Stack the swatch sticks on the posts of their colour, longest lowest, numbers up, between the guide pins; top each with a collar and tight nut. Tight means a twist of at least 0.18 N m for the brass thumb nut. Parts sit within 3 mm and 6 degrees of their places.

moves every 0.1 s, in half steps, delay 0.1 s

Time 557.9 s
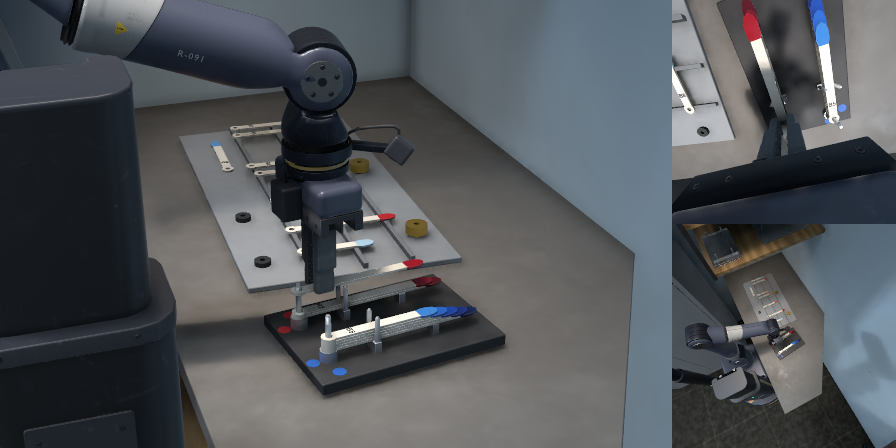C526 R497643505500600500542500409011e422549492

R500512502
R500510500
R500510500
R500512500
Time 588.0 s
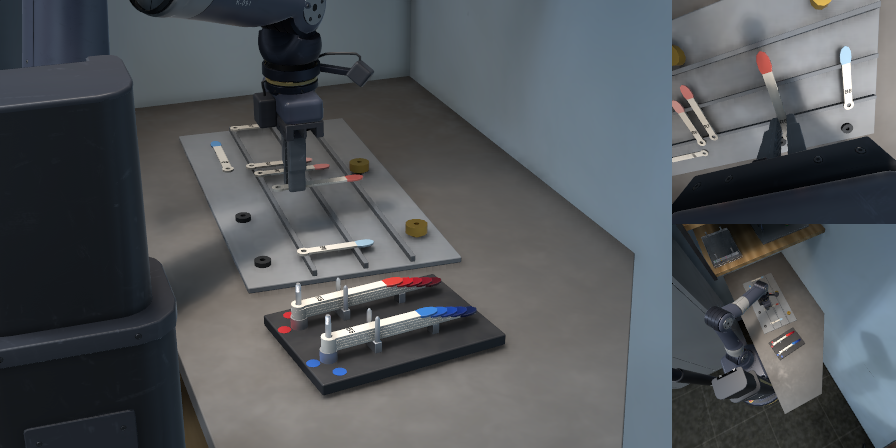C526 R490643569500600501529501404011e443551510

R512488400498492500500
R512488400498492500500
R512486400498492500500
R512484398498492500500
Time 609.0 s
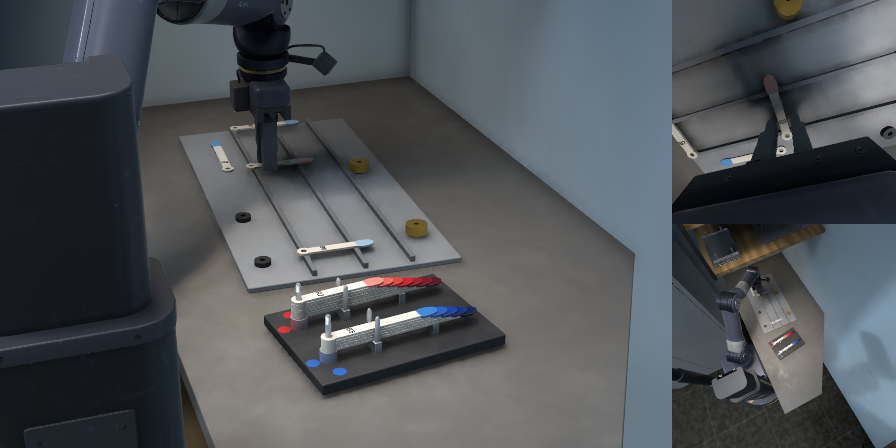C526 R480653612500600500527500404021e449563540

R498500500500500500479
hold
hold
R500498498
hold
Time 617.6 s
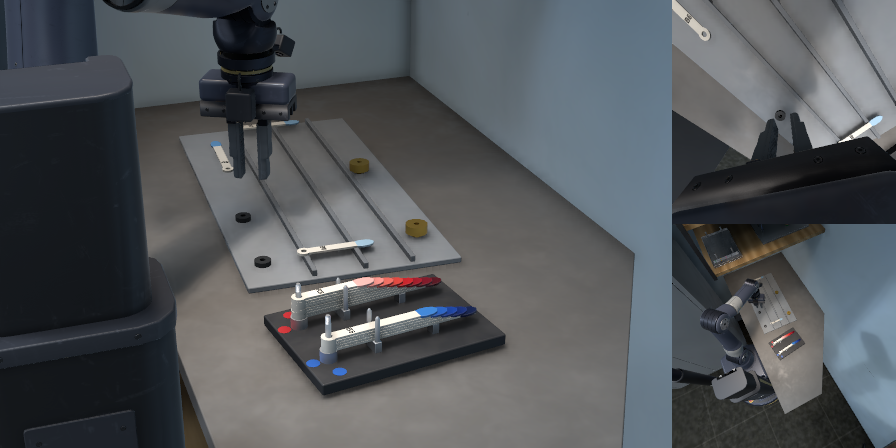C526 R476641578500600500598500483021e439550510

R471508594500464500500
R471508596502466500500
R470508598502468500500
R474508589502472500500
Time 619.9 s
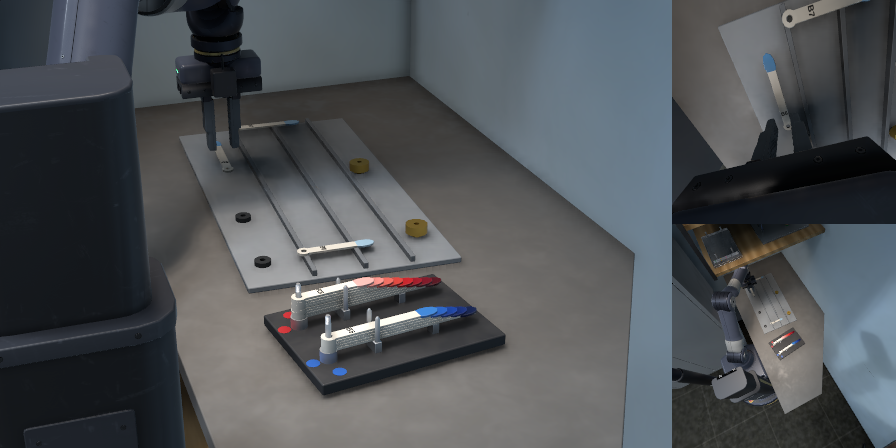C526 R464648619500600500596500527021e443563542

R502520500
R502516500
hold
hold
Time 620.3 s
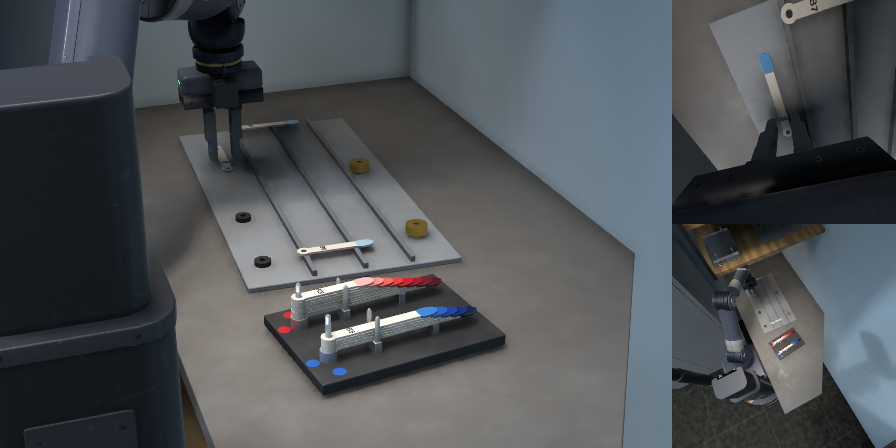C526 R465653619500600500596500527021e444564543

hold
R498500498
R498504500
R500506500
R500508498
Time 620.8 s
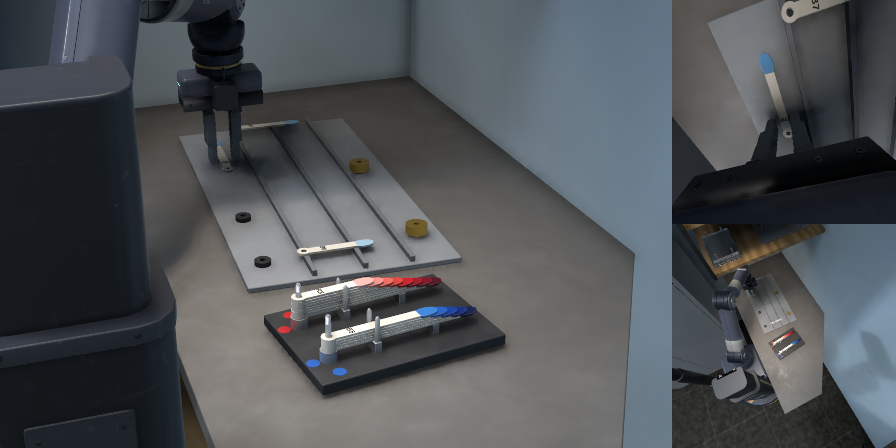C526 R465653619500600500596500527021e444564543

R500510498
R500512500
R500510500
R500498498
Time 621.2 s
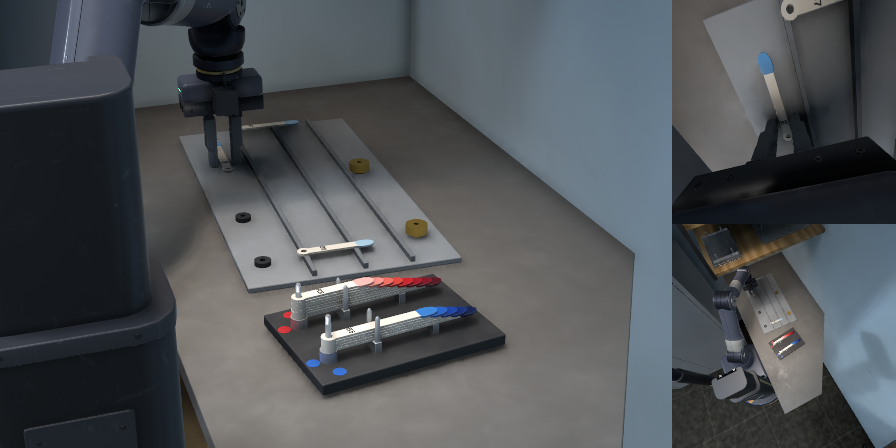C526 R465655619500600500596500527021e444565544

hold
hold
R500500500
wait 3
R500498500500500500479
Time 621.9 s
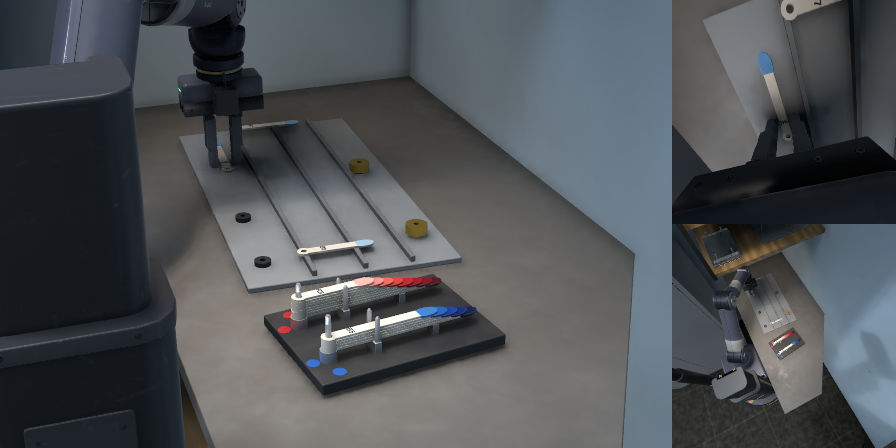C526 R465655619500600500596500527021e444565544

hold
hold
hold
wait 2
R500488498
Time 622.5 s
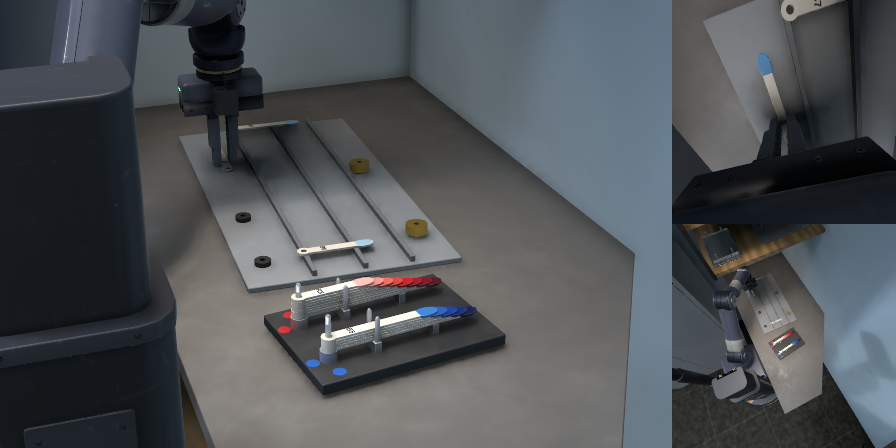C526 R465655619500600500596500527011e444565544

R501474494
R506460481502502500500
R512454464500506500500
R520460437500512500500
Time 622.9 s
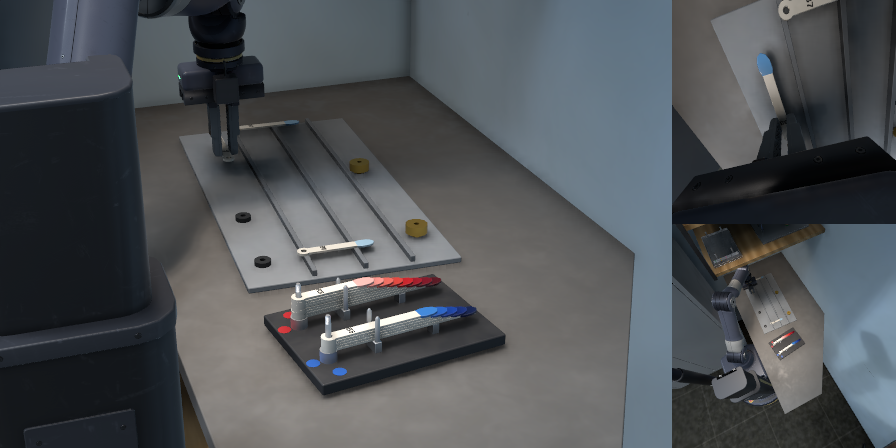C526 R466649617500600500597500526011e443563541

R527470416500518500500
R531480404500526500500
R532488403498528500500
R532492401498530500500
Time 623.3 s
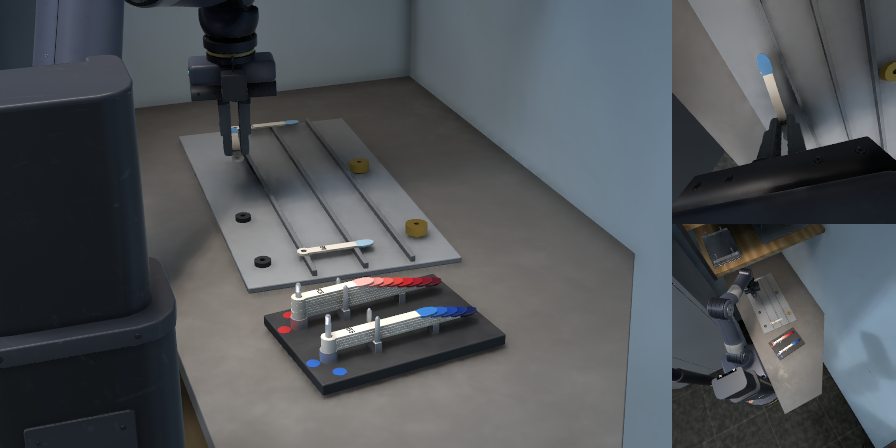C526 R471643598500600500599500511011e443556527

R530492400500532500500
R530494402500534500500
R532494403498534500500
R531492406498534500500
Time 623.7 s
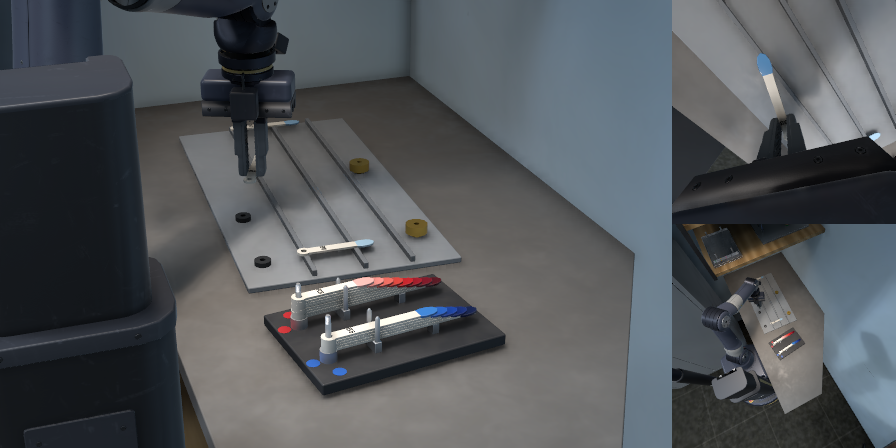C526 R478642577500600501599500486011e440551511

R530492408498536500500
R530492410498536500500
R530492410498534500500
R528490410500534500500
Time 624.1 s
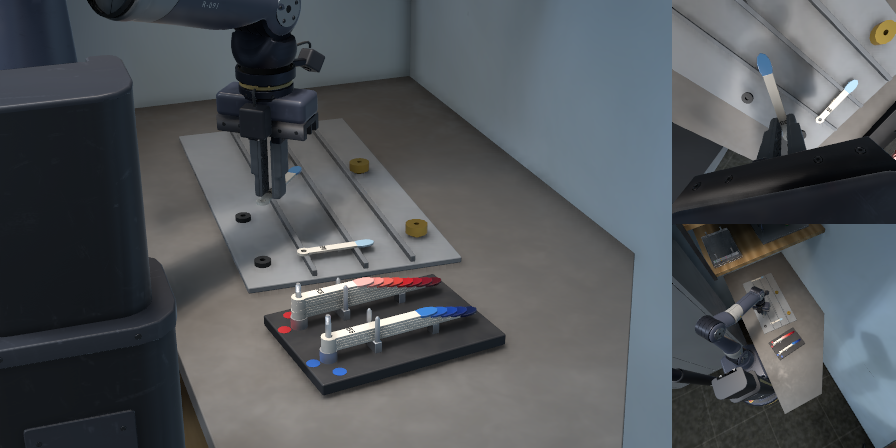C526 R484640557500600500592500461011e435549499

R530488408500536500500
R530488410498534500500
R530488408498534500500
R531488406498534500500
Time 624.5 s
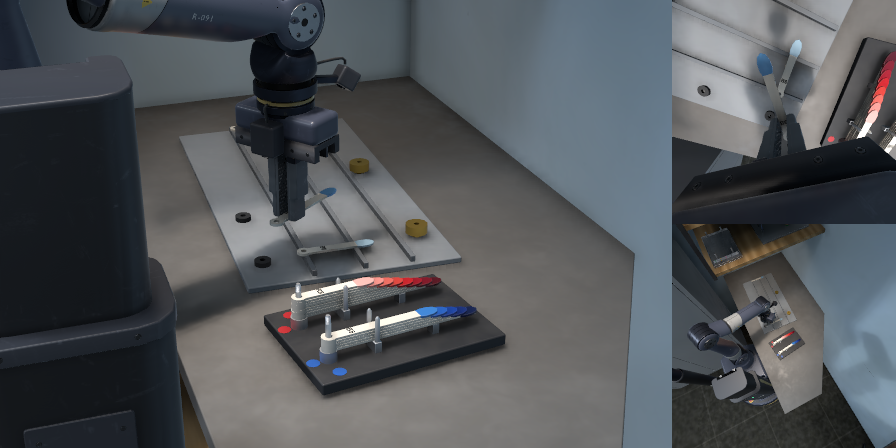C526 R490638537500600501579501438011e427549491

R534490403498534500500
R534492401498534500500
R534494401498532500500
R534496403498528500500
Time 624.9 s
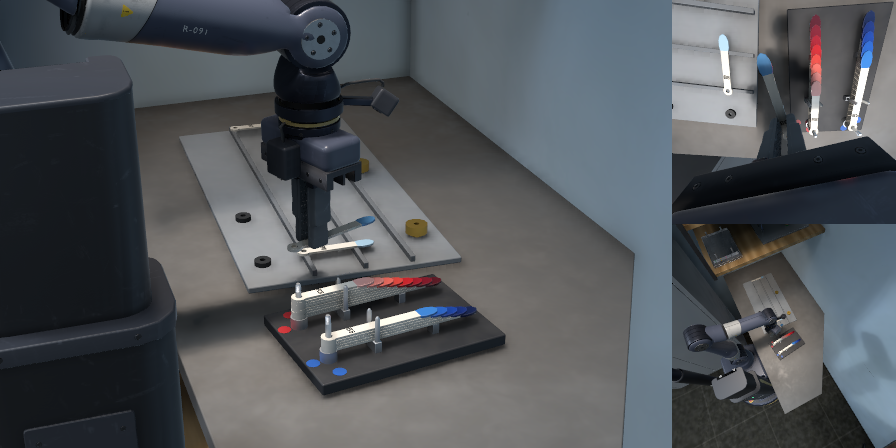C526 R496636516500600501560501420011e421549490

R531498406498526500500
R529502416496522499500
R526504428496516499500
R521508443498508500500
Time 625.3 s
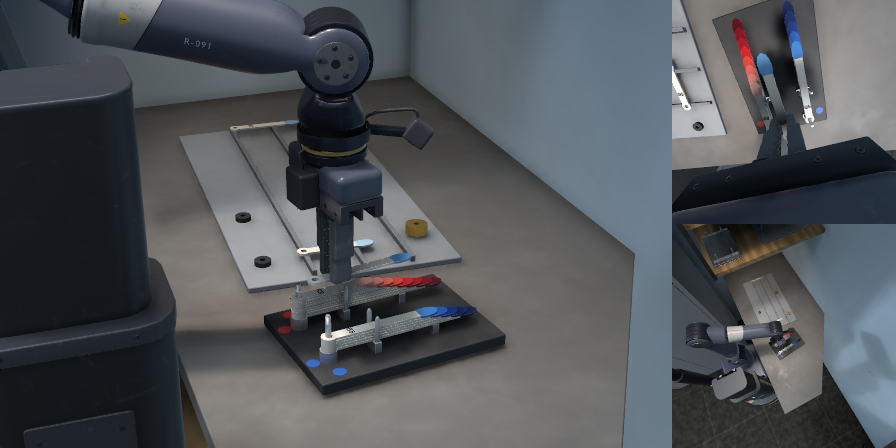C526 R502636497500600500545500410011e422549494

R515512458
R510512475
R506512491
hold
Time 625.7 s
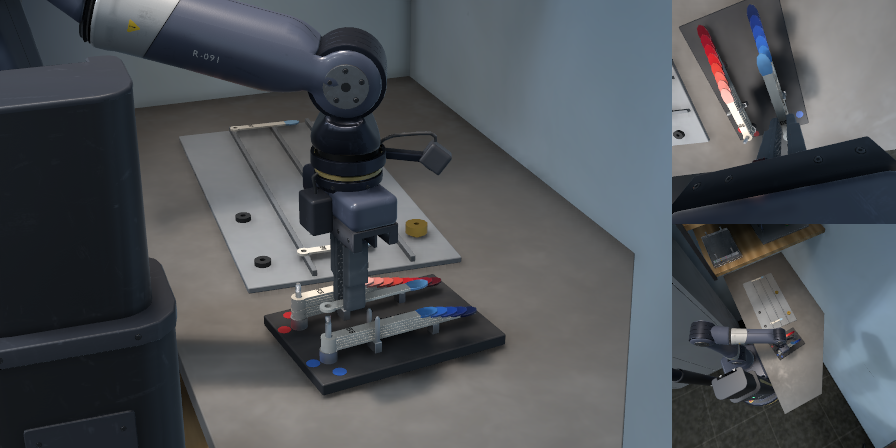C526 R505639489500600500542500409011e426549494

R500502502500502500500
hold
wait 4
R502500502
hold
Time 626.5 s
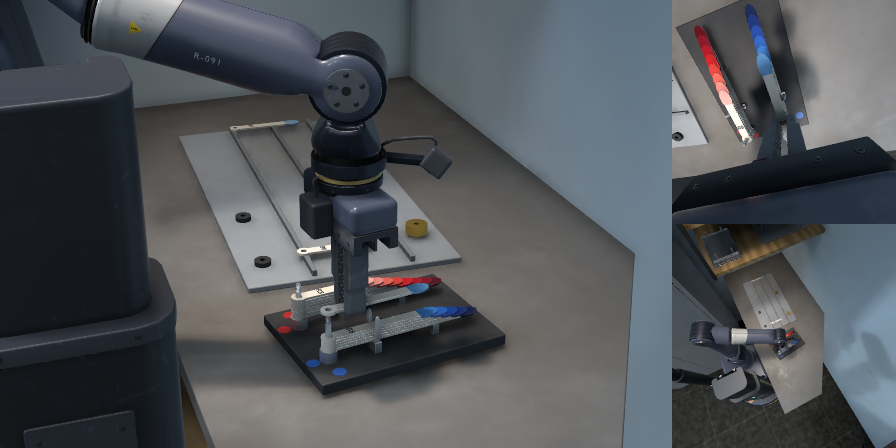C526 R505639489500600500542500409011e427549494

hold
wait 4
R498502502
R498504502
R500506500
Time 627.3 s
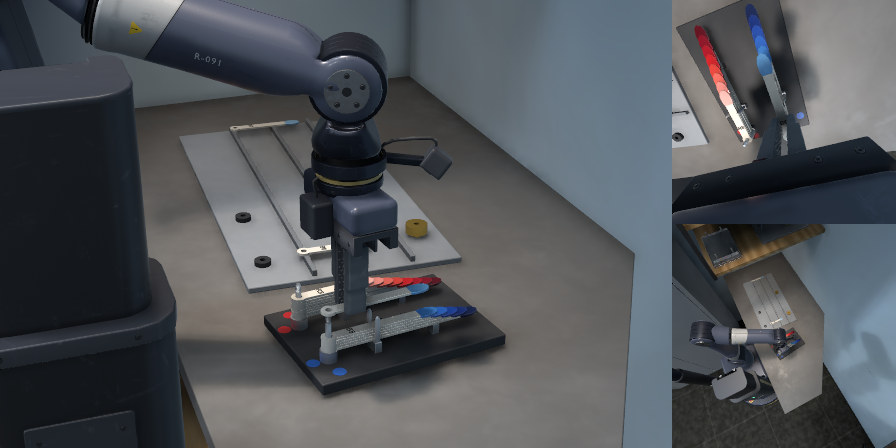C526 R505640489500600500542500409011e427549494

R500508500
R500510500
R500512502
R500512502
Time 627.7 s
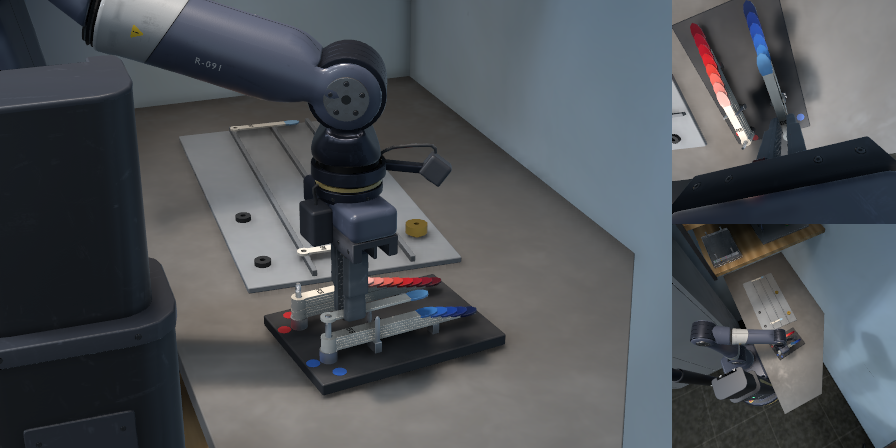C526 R505641489500600500542500409011e427549494

R500512500
R500510500
R500510500
R500512500
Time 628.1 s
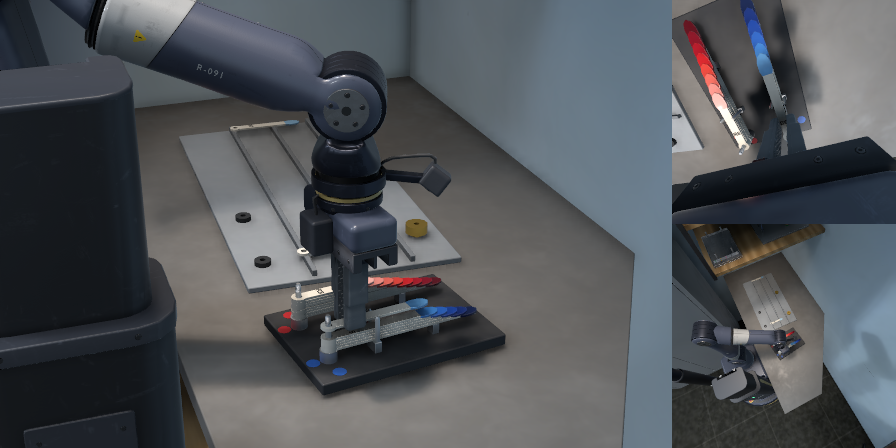C526 R505644489500600500542500409011e429549494

R500512502
R500510502
R500506500
hold
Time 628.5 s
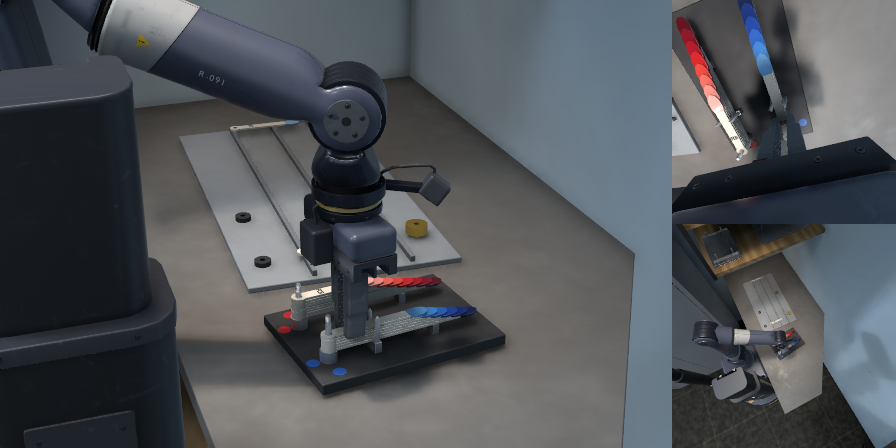C526 R505646489500600500542500409011e430549494

hold
R500502500500498500510
hold
hold
hold
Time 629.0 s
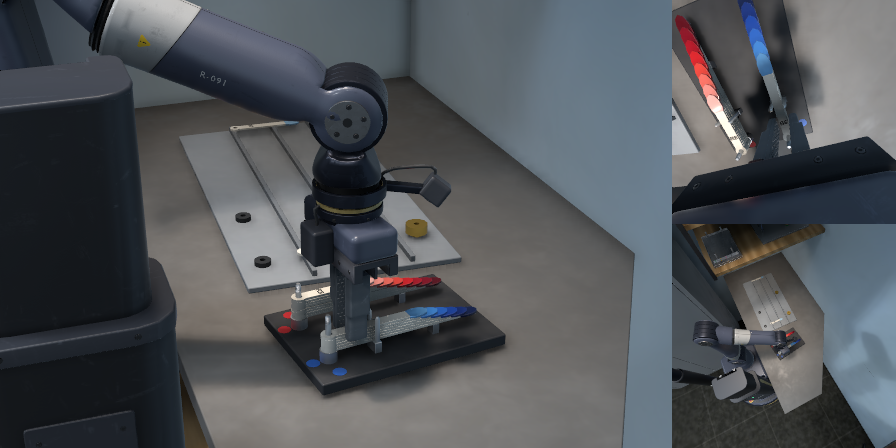C526 R505647489500600500542500409021e430549494

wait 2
R500486502
R500474502
R499462506
R497458514
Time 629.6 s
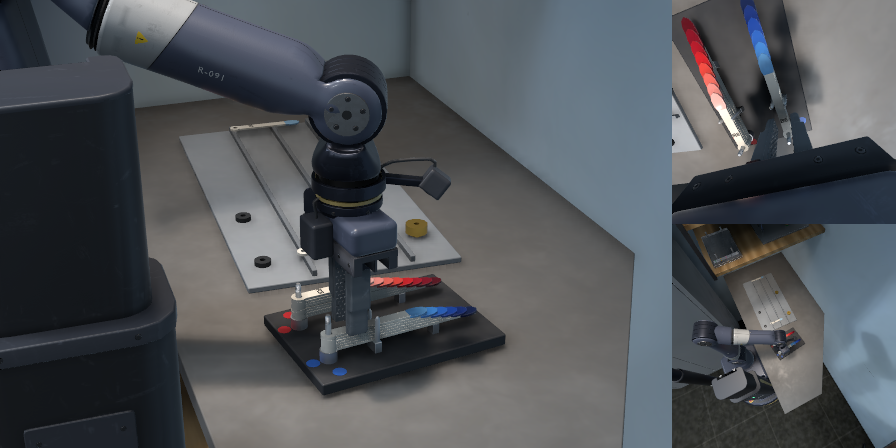C526 R504644489500600500542500409021e429549494

R492466535500502500500
R487480559
R482492582500502500500
R478500598500502500500
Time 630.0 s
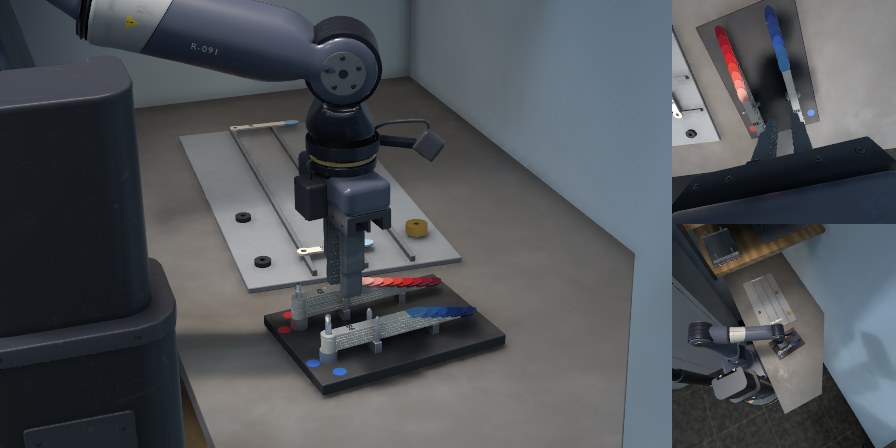C526 R503637496500600500542500409021e424549494

R477504605
R477506605502504500500
R476506607
R476506607502504500500
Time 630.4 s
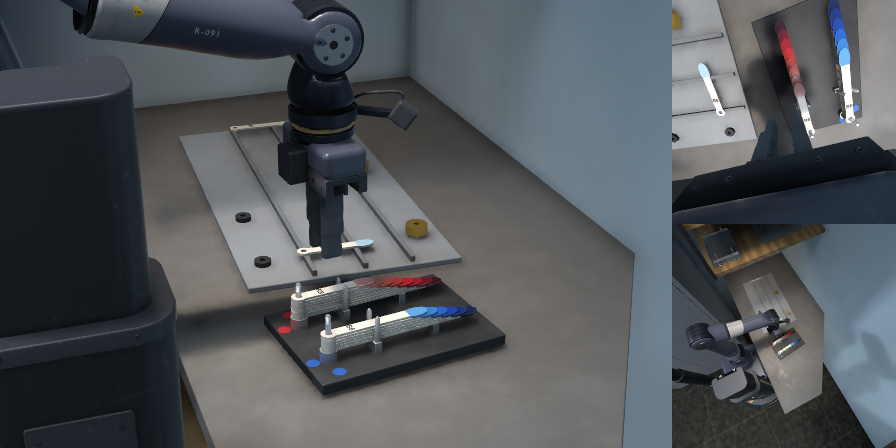C526 R498637518500600499540499408021e424549492

R479508606
R478506608502504500500
R476506609502504500500
R476506607502504500500
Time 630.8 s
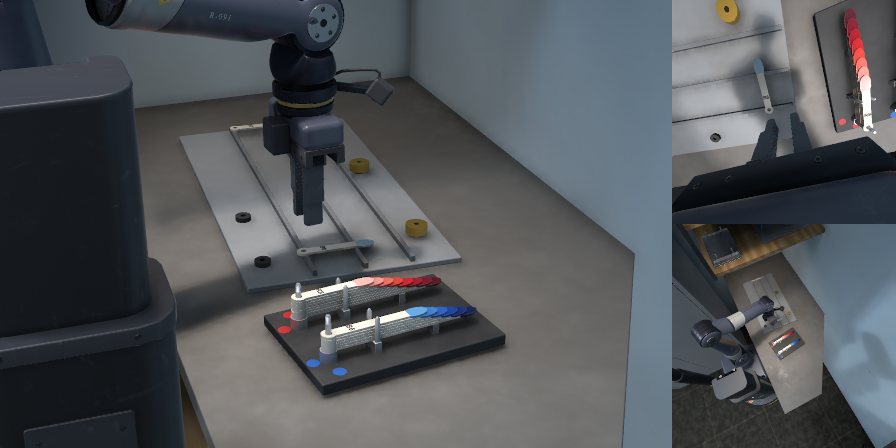C526 R494639541500600499537499407021e431549494

R477508605502504500500
R477508605502504500500
R478506608502504500500
R478506608502504500500
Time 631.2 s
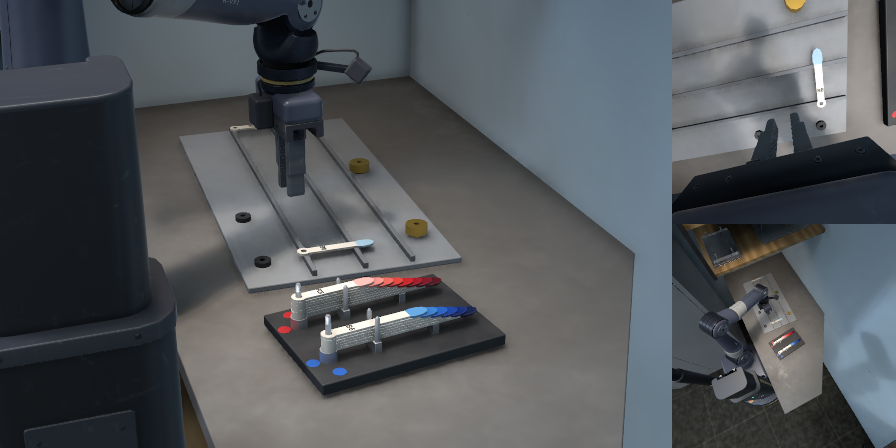C526 R489640564500600499535499406021e439550504

R476506607502504500500
R477506605502504500500
R479506606
R479508606502504500500
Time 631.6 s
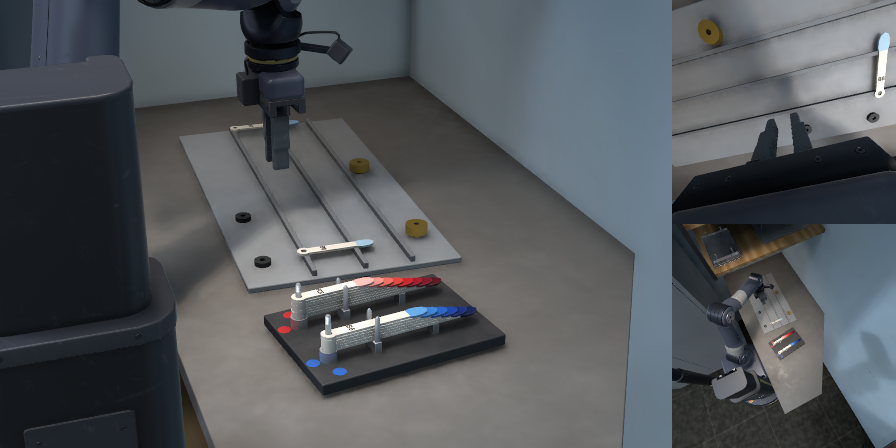C526 R484641588500600499532499405021e445553519

R477508605
R477506605502504500500
R477506605
R477506604500502500500
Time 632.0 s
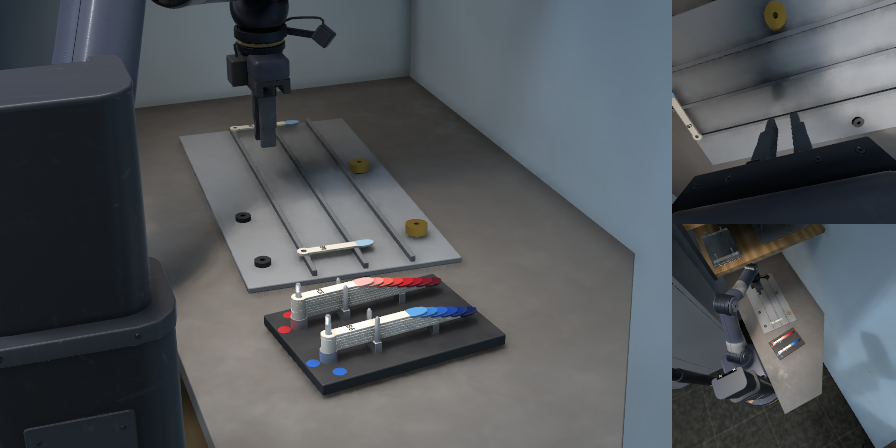C526 R479642611500600500529500404021e448561536

R478506602500502500500
R478506600502504500500
R480506590
R481506576
